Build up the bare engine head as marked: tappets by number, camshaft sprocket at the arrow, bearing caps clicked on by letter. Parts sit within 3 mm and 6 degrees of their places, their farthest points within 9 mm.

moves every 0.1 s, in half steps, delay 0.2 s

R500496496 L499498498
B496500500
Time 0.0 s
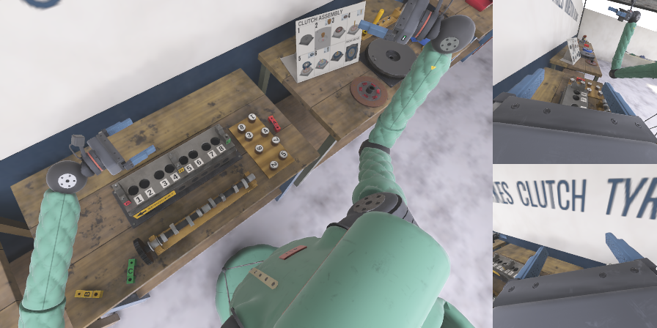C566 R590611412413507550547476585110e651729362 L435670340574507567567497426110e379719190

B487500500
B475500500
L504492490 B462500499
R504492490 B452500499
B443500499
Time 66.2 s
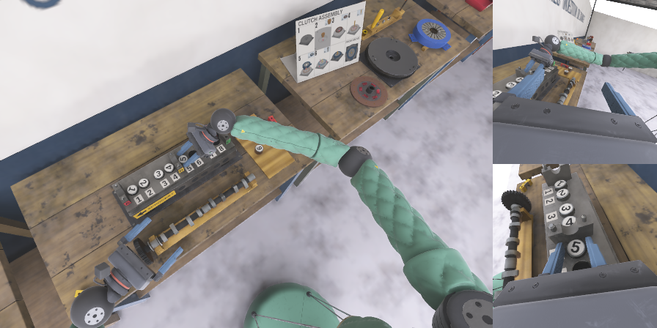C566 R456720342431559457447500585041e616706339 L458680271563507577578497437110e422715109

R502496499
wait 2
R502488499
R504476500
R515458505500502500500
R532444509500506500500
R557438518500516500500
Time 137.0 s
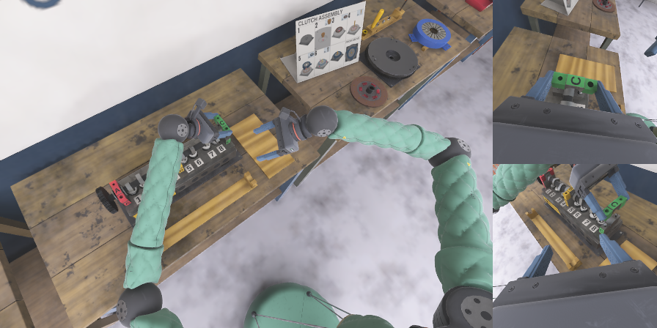C566 R521686343422562494491499600090e686682336 L494700371565558549560500420076e441707224

L499512496
L499504498
hold
hold
hold
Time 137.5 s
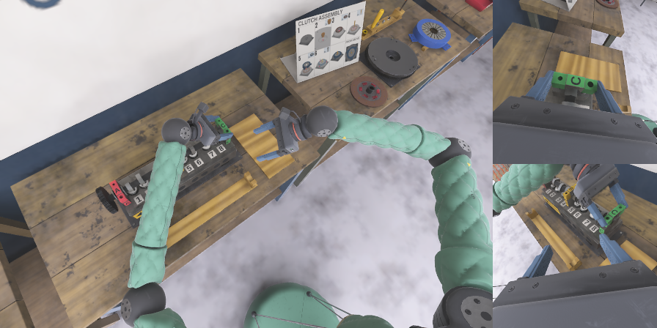C566 R521686342422562494491499600090e686682336 L494706371565559549560500420076e443710224

hold
hold
L498496494
hold
L498496494
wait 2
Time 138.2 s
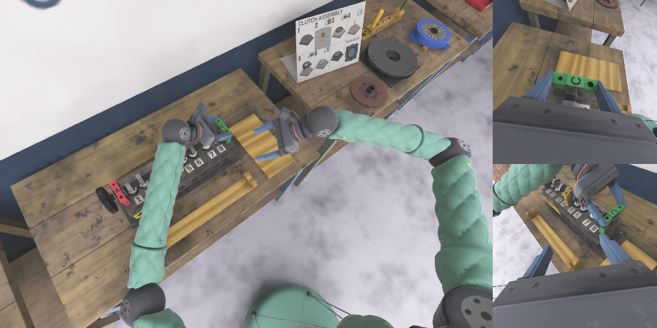C566 R521686342422562494491499600090e686682336 L494706371565559549560500420076e443710224

hold
L499498498
L499502498
L499506498
L501508497
L500508496
L499508496
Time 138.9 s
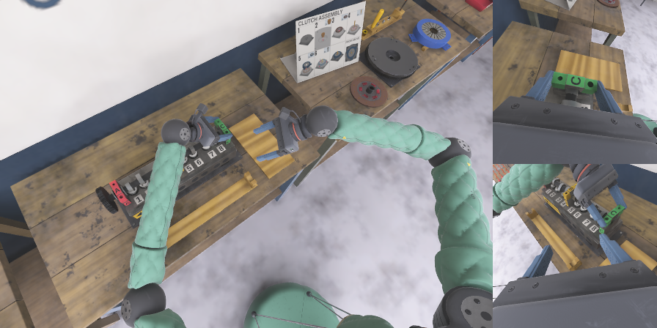C566 R521686342422562494491499600090e686682336 L494708371565559549560500420076e443711224

L499506496
L501506497
L499506498
L499508498
L501510497
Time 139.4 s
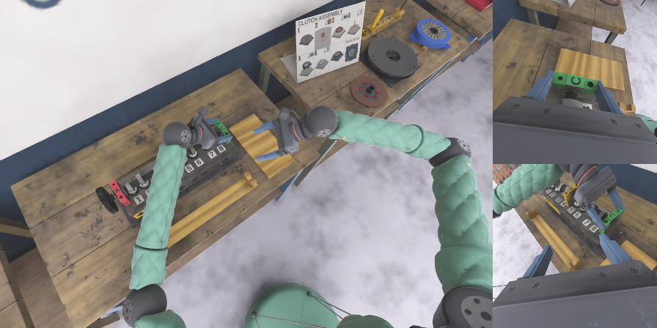C566 R521686342422562494491499600090e686682336 L494710371565558549560500420076e444712223

L501514497
L502520499
L502524499
L502528499
L502530499
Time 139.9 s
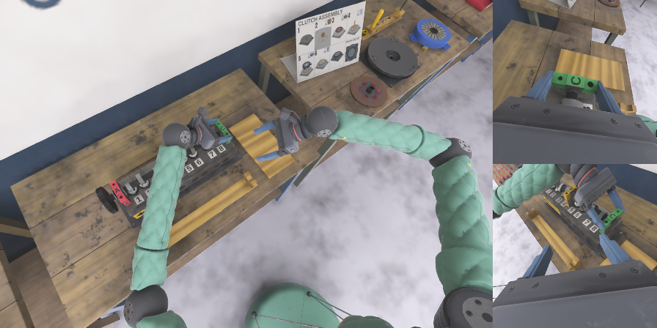C566 R521686342422562494491499600090e686682336 L494710371565557550560501420076e444713223

hold
hold
L501514497
L499500496
L499496496
L499492496
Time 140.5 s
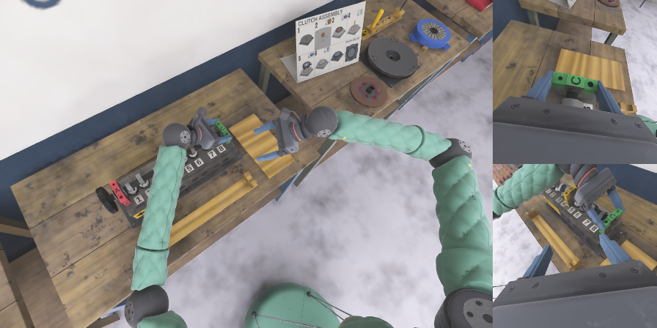C566 R521686342422562494491499600090e686682336 L494711371565557549560501420076e445713223

hold
hold
hold
hold
L499496496498500501510
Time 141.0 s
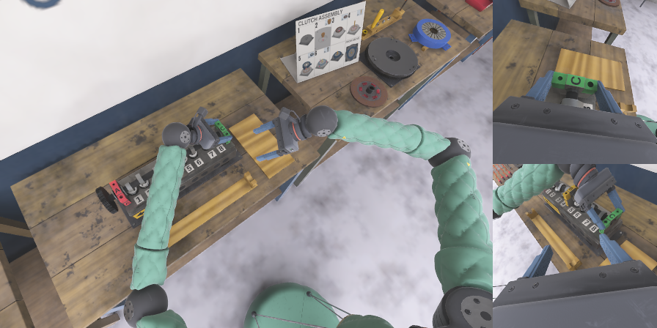C566 R521686342422562494491499600090e686682336 L494711371565558549560500420076e444713223

L499498496498500501507
hold
hold
hold
hold
hold
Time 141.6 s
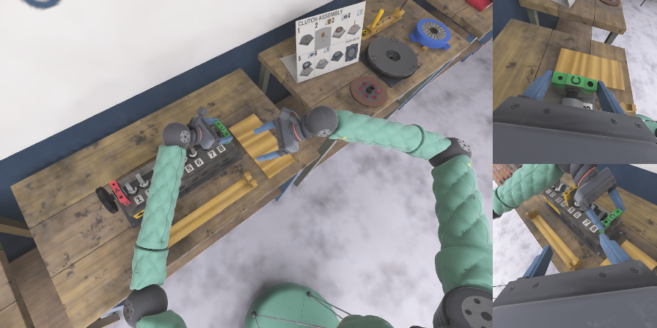C566 R521686342422562494491499600090e686682336 L493711371565558549560500420083e444713223

hold
L501488497
L500476496
L501458491e494478511
L503440481500500500507
L507426463
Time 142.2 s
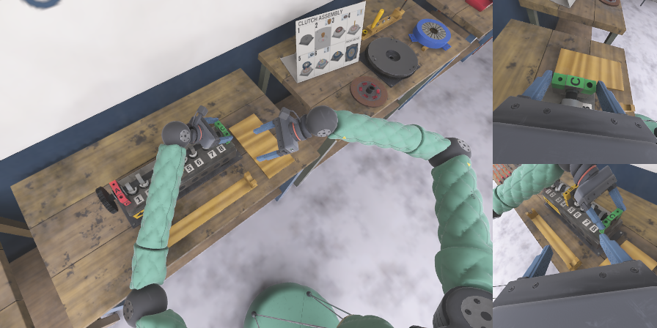C566 R521686342422562494491499600090e686682336 L494708371565558549560500420083e443711223

L511426446
L510432440
L511446446
L509462458
L506472467
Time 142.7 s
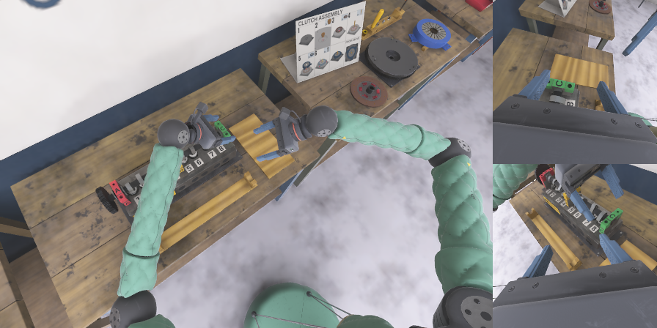C566 R521686342422562494491499600090e686682336 L496693361565558549560500420090e437707219

L504484479
L502492484
hold
hold
hold
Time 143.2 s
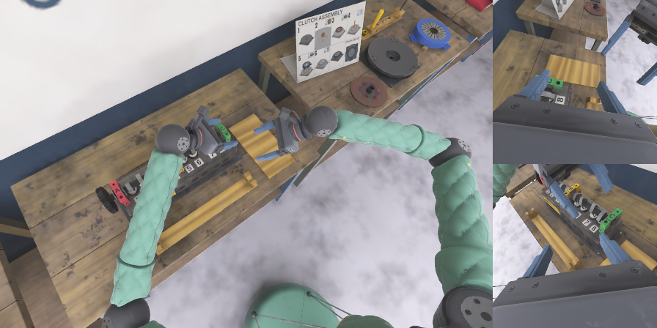C566 R521686342422562494491499600090e686682336 L497687354565558549560500420090e434707215

hold
hold
hold
hold
hold
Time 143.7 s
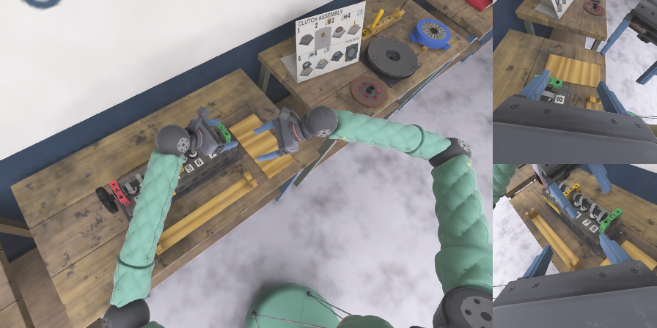C566 R521686342422562494491499600090e686682336 L497687354565558549560500420090e434707215

hold
hold
hold
hold
hold
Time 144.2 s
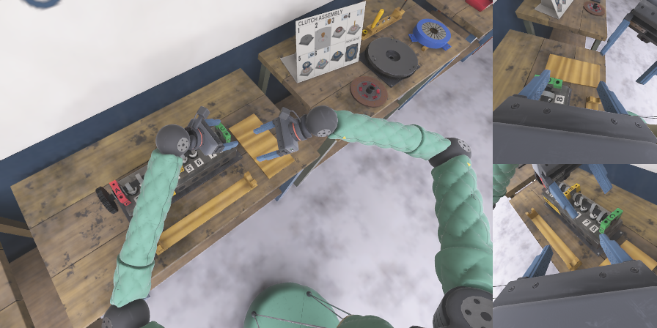C566 R521686342422562494491499600090e686682336 L497687354565558549560500420090e434707215

done
